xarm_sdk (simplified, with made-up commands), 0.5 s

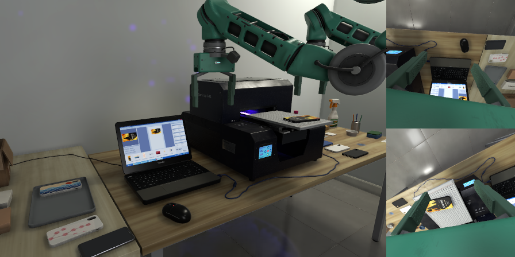R 328 32 389, 0 0 -100, 0 100 0, 104. L 293 431 376, 0 0 -100, 0 100 0, 104. Base. Camera -381 743 487, 91 -33 -25, -34 -94 0
right.set_servo_cartesian([327.6, 31.7, 388.7, 180.0, 0.0, 180.0])
right.set_gripper_position(850)
left.set_servo_cartesian([293.0, 431.4, 376.2, 180.0, 0.0, 180.0])
left.set_gripper_position(850)
base.move(0.0, 0.0, 0.0)

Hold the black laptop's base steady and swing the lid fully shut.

right.set_servo_cartesian([328.2, 32.9, 389.0, 180.0, 0.0, 180.0])
left.set_servo_cartesian([293.6, 432.6, 376.8, 180.0, 0.0, 180.0])
base.move(11.7, 144.0, -8.1)
